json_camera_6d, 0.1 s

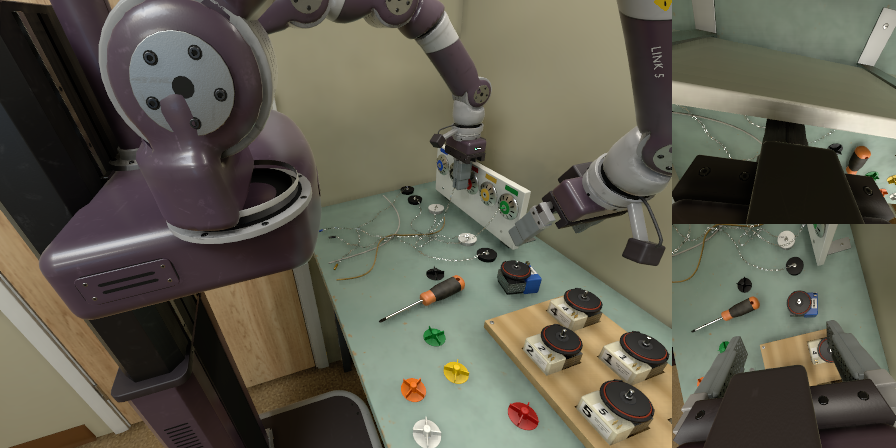R 334 7 522, -1 42 91, 98 -20 11, 94. L 320 -104 855, 8 85 52, 27 49 -83, 5. Base. Camera 528, -11 -84 -53
{"right": {"position": [0.334, 0.007, 0.522], "rotation": [-0.222, -0.887, 0.406, 0.975, -0.195, 0.106], "gripper": 0.094}, "left": {"position": [0.320, -0.104, 0.855], "rotation": [0.960, -0.211, 0.186, 0.268, 0.485, -0.832], "gripper": 0.005}, "base": [0.000, 0.000, 0.000]}

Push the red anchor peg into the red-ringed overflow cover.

{"right": {"position": [0.335, 0.008, 0.522], "rotation": [-0.221, -0.887, 0.405, 0.975, -0.194, 0.107], "gripper": 0.094}, "left": {"position": [0.329, -0.107, 0.856], "rotation": [0.959, -0.221, 0.178, 0.267, 0.485, -0.833], "gripper": 0.000}, "base": [0.000, 0.000, 0.000]}
